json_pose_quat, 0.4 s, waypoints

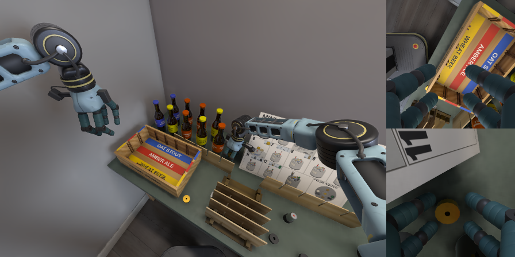R 554 -207 750, -1 0 -100, -75 66 0, 30, tips 19 -23 131, 19 23 131, -19 23 131, -19 -23 131. L 438 264 1072, 0 0 -100, 100 0 0, 30, tips 18 23 131, 19 -23 131, -19 -23 131, -19 23 131. Base. Head 0 45. Camera 135 1 1367, 70 0 -71, 0 -100 0
{"right": {"position": [0.554, -0.207, 0.750], "rotation": [0.002, 0.412, -0.911, -0.001], "gripper": 0.030, "thumb": [0.019, -0.023, 0.131], "index": [0.019, 0.023, 0.131], "middle": [-0.019, 0.023, 0.131], "ring": [-0.019, -0.023, 0.131]}, "left": {"position": [0.438, 0.264, 1.072], "rotation": [0.001, 0.706, 0.708, -0.002], "gripper": 0.030, "thumb": [0.018, 0.023, 0.131], "index": [0.019, -0.023, 0.131], "middle": [-0.019, -0.023, 0.131], "ring": [-0.019, 0.023, 0.131]}, "base": [0.000, 0.000, 0.000], "head": [-0.001, 0.786]}

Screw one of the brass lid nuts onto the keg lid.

{"right": {"position": [0.553, -0.208, 0.738], "thumb": [0.019, -0.024, 0.131], "index": [0.019, 0.024, 0.131], "middle": [-0.019, 0.024, 0.131]}, "left": {"gripper": 0.031}}
